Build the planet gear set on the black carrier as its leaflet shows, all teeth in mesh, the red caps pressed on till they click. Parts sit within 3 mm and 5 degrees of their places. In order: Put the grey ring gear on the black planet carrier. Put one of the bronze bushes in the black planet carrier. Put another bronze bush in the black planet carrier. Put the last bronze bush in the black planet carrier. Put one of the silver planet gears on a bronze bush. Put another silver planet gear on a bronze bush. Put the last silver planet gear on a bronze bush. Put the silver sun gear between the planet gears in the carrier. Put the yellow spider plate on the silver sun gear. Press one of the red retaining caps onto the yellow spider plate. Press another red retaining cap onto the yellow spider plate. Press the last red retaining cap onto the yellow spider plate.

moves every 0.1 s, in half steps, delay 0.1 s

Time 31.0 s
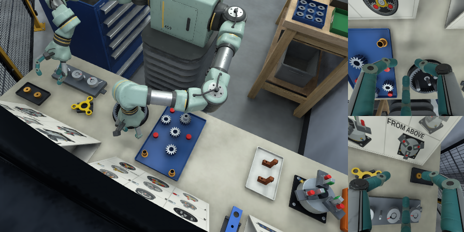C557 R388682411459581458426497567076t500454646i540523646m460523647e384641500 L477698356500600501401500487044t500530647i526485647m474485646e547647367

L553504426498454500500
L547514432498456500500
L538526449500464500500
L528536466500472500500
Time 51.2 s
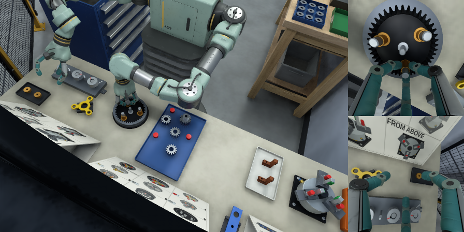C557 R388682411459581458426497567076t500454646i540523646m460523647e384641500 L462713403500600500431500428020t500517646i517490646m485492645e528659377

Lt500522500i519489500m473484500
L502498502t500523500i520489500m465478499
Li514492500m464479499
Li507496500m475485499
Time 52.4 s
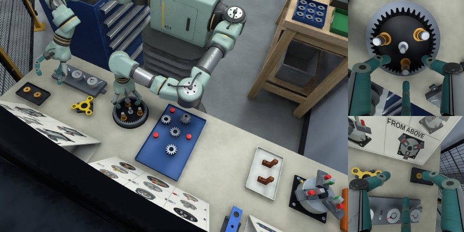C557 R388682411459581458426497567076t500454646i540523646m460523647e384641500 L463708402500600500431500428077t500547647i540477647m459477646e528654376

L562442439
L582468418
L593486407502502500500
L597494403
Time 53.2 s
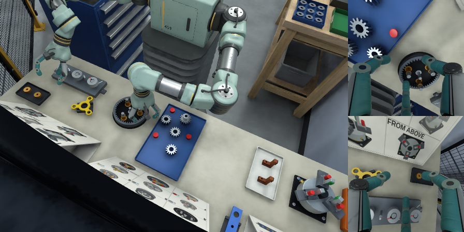C557 R388682411459581458426497567076t500454646i540523646m460523647e384641500 L488698374500600500430500428077t500547647i540477647m460477647e560645364

L597498403
L593498407498502498500
L586498414
L575504424
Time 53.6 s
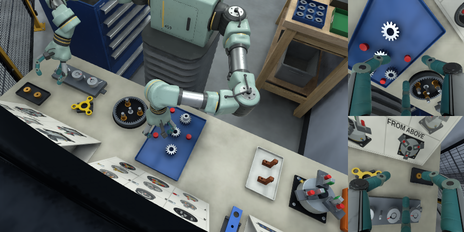C557 R388682411459581458426497567076t500454646i540523646m460523647e384641500 L503699357500600500429500429077t500547647i540477647m460477647e575643363

L562514437
L549526452500500500500
L534536469
L519538485
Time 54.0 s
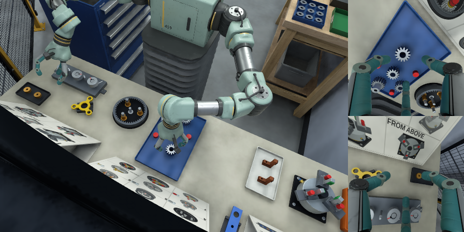C557 R388682411459581458426497567076t500454646i540523646m460523647e384641500 L513702346500600500429500430077t500547647i540477647m460477647e582644363

L510534493
L506522498
L504510500
hold
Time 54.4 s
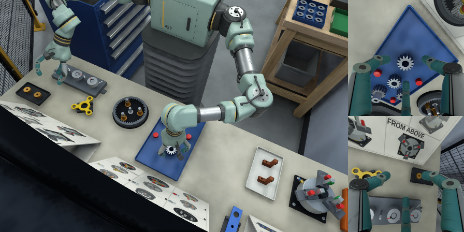C557 R388682411459581458426497567076t500454646i540523646m460523647e384641500 L515707344500600500429500430077t500547647i540477647m460477647e583647364

hold
hold
L502510504t500495500i496502500m504502500
L504522506
L504532506t500495500i496502500m504502500
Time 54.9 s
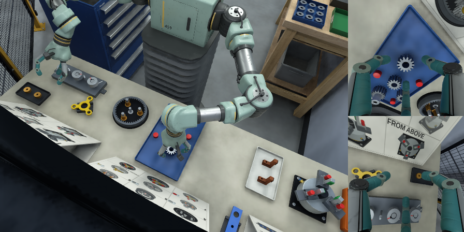C557 R388682411459581458426497567076t500454646i540523646m460523647e384641500 L515708344500600500429500430073t500544647i539478647m461478647e583648364

L504534506t500495500i496503500m504502500
L502528504t500495500i496503500m504502500
L502520504t500495500i496503500m504503500
Lt500494500i495502500m504503500
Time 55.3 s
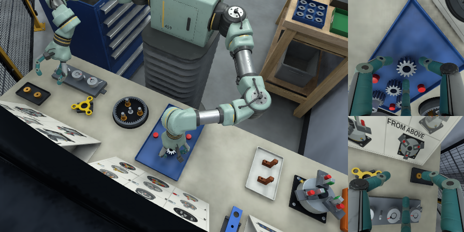C557 R388682411459581458426497567076t500454646i540523646m460523647e384641500 L515714345500600500429500430062t500538647i534481647m465480647e583651364

L502504502t500494500i495502500m504503500
Lt500494500i495502500m505502500
Lt500494500i496503500m505502500
Lt500494500i496503500m504502500
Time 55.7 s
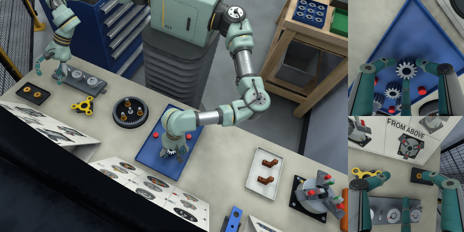C557 R388682411459581458426497567076t500454646i540523646m460523647e384641500 L515715345500600500429500430050t500531647i529483647m470483647e583652364

Lt500494500i496503500m504503500
Lt500500499i495502500m499500500
Li495502500m499500500
Lt500498500i499500500m501501500
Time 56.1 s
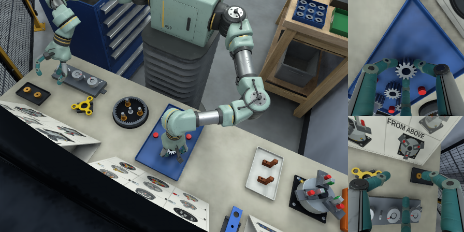C557 R388682411459581458426497567076t500454646i540523646m460523647e384641500 L515715345500600500429500430043t500528647i525486647m472484647e583652364

Lt500490497i491505496m512507496
Lt500482494i481511491m522512491
Lt500481492i478512488m524514489
Lt500486494i483508492m520512491
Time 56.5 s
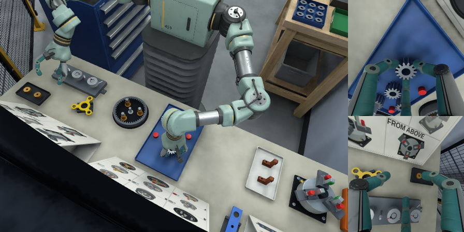C557 R388682411459581458426497567076t500454646i540523646m460523647e384641500 L515715345500600500429500430037t500525646i522488646m473484647e583652364

hold
hold
L502486502
L502474502
L502458500
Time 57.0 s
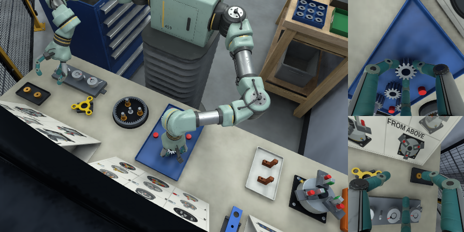C557 R388682411459581458426497567076t500454646i540523646m460523647e384641500 L515715345500600500429500430037t500524646i521488646m473484647e583652364

L500444502
L494430506t500486494i482507492m521513490
L483424515t500484493i480509491m523514489
L456434531t500482492i478510489m526516487
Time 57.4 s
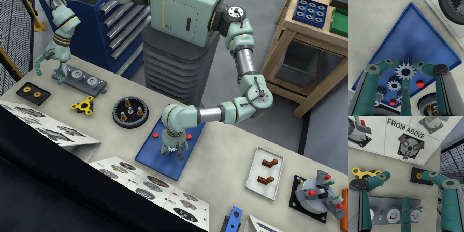C557 R388682411459581458426497567076t500454646i540523646m460523647e384641500 L515705345500600500429500430037t500524646i521488646m473484647e583645363

L431452547t500481491i477511488m527516486e437486493
L408474563500502500500
L395488570i477510488m526516486
L389492574
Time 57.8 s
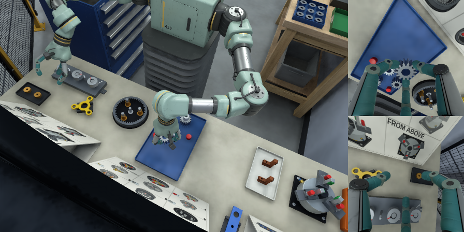C557 R388682411459581458426497567076t500454646i540523646m460523647e384641500 L503698353500600500429500430036t500524646i521488645m473484646e570643363

L389494576
L393496576
L395498572
L403498567
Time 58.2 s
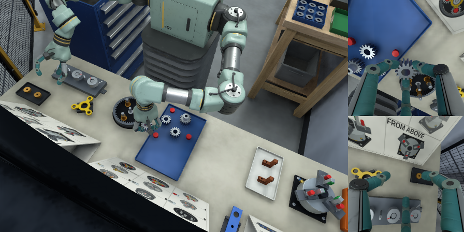C557 R388682411459581458426497567076t500454646i540523646m460523647e384641500 L484698367500600500428500430036t500523646i521488645m473484646e552644365

L412496561500502502500
L424496554e416512528
L435496547e428512527
L447500540e440510524
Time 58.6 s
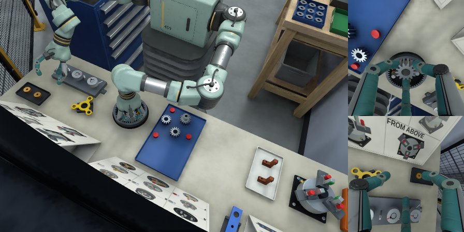C557 R388682411459581458426497567076t500454646i540523646m460523647e384641500 L468698377500600500428500431036t500523646i521488645m473484646e537645370

L458504531
L472508522
L483508513
L492506507
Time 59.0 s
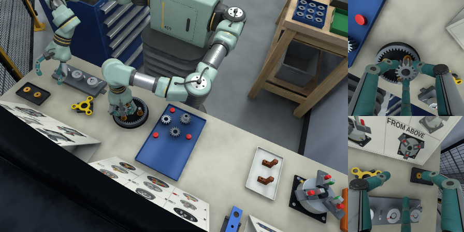C557 R388682411459581458426497567076t500454646i540523646m460523647e384641500 L461699382500600500428500431036t500523646i521488645m473484646e531646373

hold
Li477509488m527515486
hold
hold
L504498502
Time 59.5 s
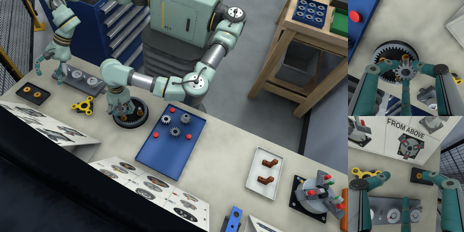C557 R388682411459581458426497567076t500454646i540523646m460523647e384641500 L460700383500600500428500431036t500523645i520487645m473484646e530646373

L504504502502502500500
L504508500504502502500
L504510500506502502500
L504510498506502502500
L504510498506502502500
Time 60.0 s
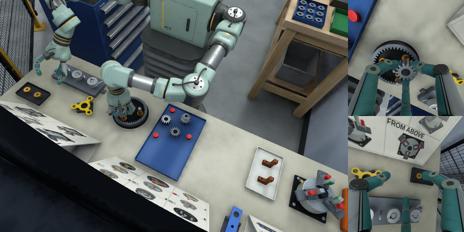C557 R388682411459581458426497567076t500454646i540523646m460523647e384641500 L460702383499600503427501431036t500523645i520487645m473484646e531648373

L504510498506502502500
L504510500506500504500
L504512500506500504500
L504512498506500502500
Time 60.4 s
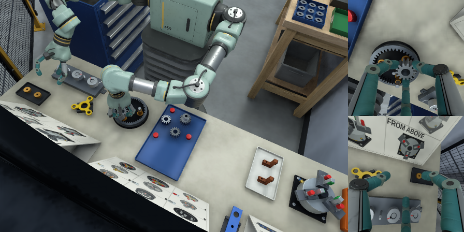C557 R388682411459581458426497567076t500454646i540523646m460523647e384641500 L460705382498600506427503432036t500523645i520487645m473484646e532651373

L504510498
L502504500i477508489m528515486
L502502504
L502498506
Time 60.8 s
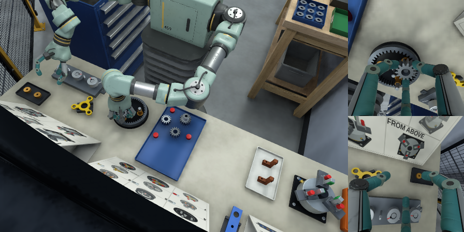C557 R388682411459581458426497567076t500454646i540523646m460523647e384641500 L460707382498600509427505432036t500523645i520487646m473484647e532652373

L503498508498500500500
L502498506494500498500
L502500506490500499500
L502500506490500497500
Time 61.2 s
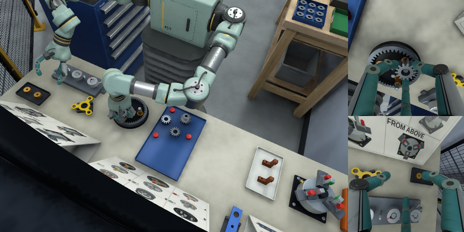C557 R388682411459581458426497567076t500454646i540523646m460523647e384641500 L460707382499600506427503432036t500523645i520487646m473484647e531652373

L502500504490500497500
L502502504492500499500
L502506502
L502510502498500500500
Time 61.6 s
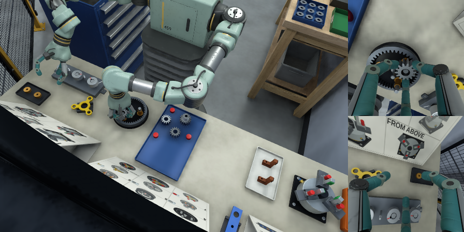C557 R388682411459581458426497567076t500454646i540523646m460523647e384641500 L460708383500600501427500432036t500523645i520487646m473484647e531651374

L504510502
L502510502
L502510502
L502508502
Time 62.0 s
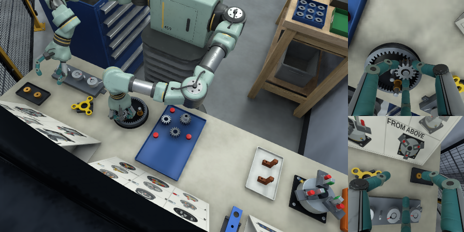C557 R388682411459581458426497567076t500454646i540523646m460523647e384641500 L460710383500600500427500432036t500523645i520487646m473484647e530653374

L504504502
hold
hold
hold
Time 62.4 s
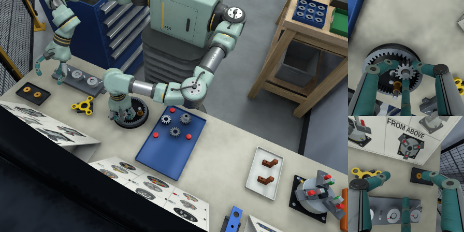C557 R388682411459581458426497567076t500454646i540523646m460523647e384641500 L460712383500600500427500432036t500523645i520487646m473484647e530653374

Lt500487495i483506493m522512490
L502498502t500495498i494502498m508504497
Lt500501500i501500500m499500500
Lt500502500i502499500m498499500
Lt500503500i502498500m498499500
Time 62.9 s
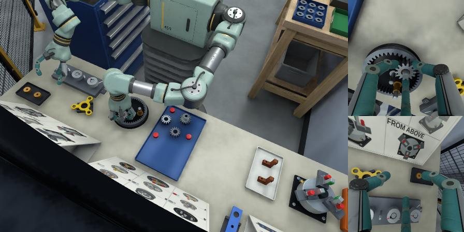C557 R388682411459581458426497567076t500454646i540523646m460523647e384641500 L460712383500600500427500432040t500524646i522486646m472483647e530653374

Lt500504500i502498500m497499500
Lt500515500i512493500m490495500
Lt500522500i517491500m486493500
Lt500518500i514493500m491495499
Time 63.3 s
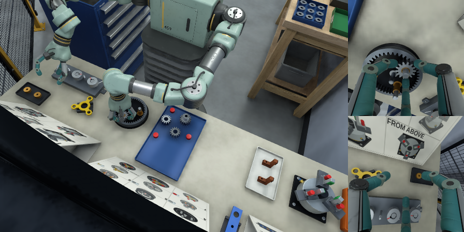C557 R388682411459581458426497567076t500454646i540523646m460523647e384641500 L460712383500600500427500432049t500530646i526484646m468481647e530653374

Lt500508500
Lt500501501
Lm501501500
hold
hold
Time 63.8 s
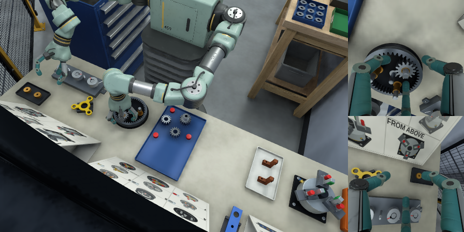C557 R388682411459581458426497567076t500454646i540523646m460523647e384641500 L460712383500600500427500432076t500546647i540477646m460477646e530653374

L504494502
L504480502
L506462500
L516440497
L532426494500502500500
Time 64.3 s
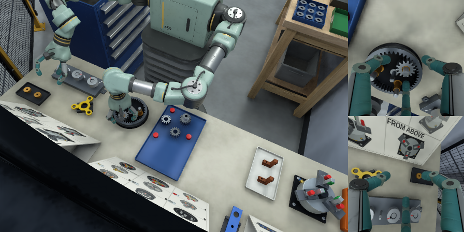C557 R388682411459581458426497567076t500454646i540523646m460523647e384641500 L460708383500600500427500432076t500546647i540477646m460477646e531650373

L565436487500504500500
L597456479500506500500e586482466
L621480475500508500500
L628492473500508500500
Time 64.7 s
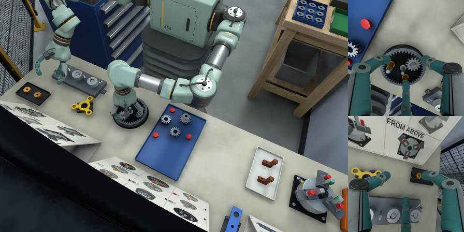C557 R388682411459581458426497567076t500454646i540523646m460523647e384641500 L471699380500600500425500434076t500546647i540477646m460477646e544645367

L630498472500508500500
L628498473500506498500
L624498473502506498500
L621498475502506498500
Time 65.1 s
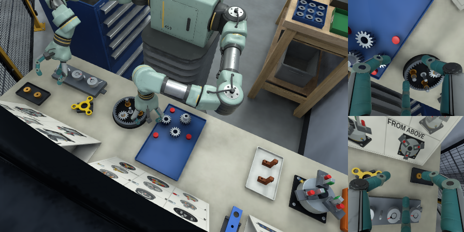C557 R388682411459581458426497567076t500454646i540523646m460523647e384641500 L493699374499600500422499437076t500546647i540477646m460477646e565645363

L613498476500506500500
L603502478500506500500
L585512482
L567524487500504498500
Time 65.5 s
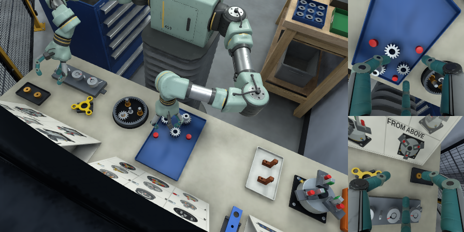C557 R388682411459581458426497567076t500454646i540523646m460523647e384641500 L512699369499600500420499440076t500546647i540477646m460477646e584644363

L545534491
L528538496500502500500
L514534499
L506524502
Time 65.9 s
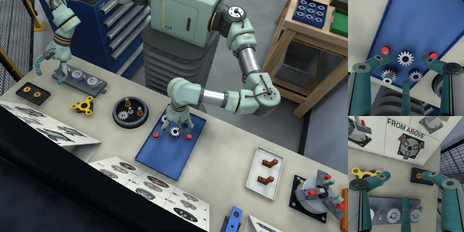C557 R388682411459581458426497567076t500454646i540523646m460523647e384641500 L519705367500600500419500441076t500546647i540477646m460477646e590647365

L502514502
hold
hold
hold
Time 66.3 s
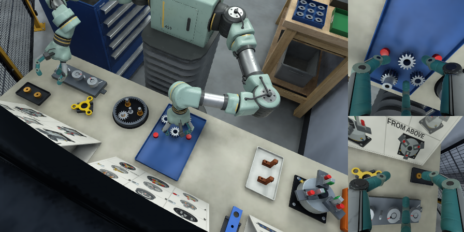C557 R388682411459581458426497567076t500454646i540523646m460523647e384641500 L519708367500600500419500441076t500546647i540477646m460477646e590649365

L504510502t500496499i497502500m504502500
L504522504t500495499i496503500
L506532504t500495500m504502500
L504532504t500496500i496502500m504502500
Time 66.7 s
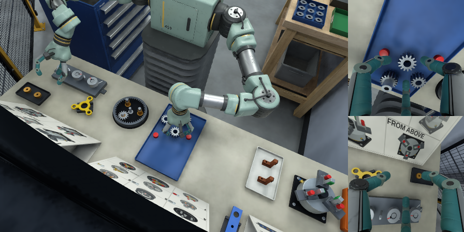C557 R388682411459581458426497567076t500454646i540523646m460523647e384641500 L520711368500600500419500441068t500542646i537479646m463479646e590651365

L504526502t500496500i496502500m504502500e498526504
L502520502t500495500i496502500m504502500
Li496502500m504502500
Lt500496500i496502500m504502500
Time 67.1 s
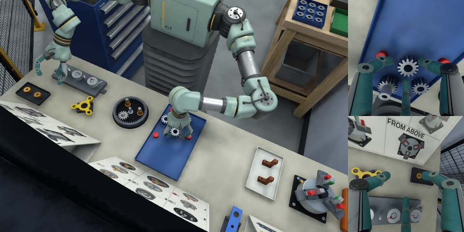C557 R388682411459581458426497567076t500454646i540523646m460523647e384641500 L520715368500600500419500441059t500537646i533481646m467481646e590654366

R502496502 Lt500496500i496502500m504502500
L502498502t500496500i496502500m504502500
Lt500499500i496502500m504502500
Lt500501500i496502500m504502500
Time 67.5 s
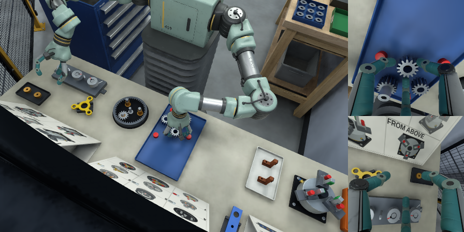C557 R388682411459581458426497567076t500454646i540523646m460523647e384641500 L520715368500600500419500441050t500533646i528484646m472483646e590654366

Lt500502500i496502500m504502500
Li496502500m504503500
Li496502500
Li496503500m503503500
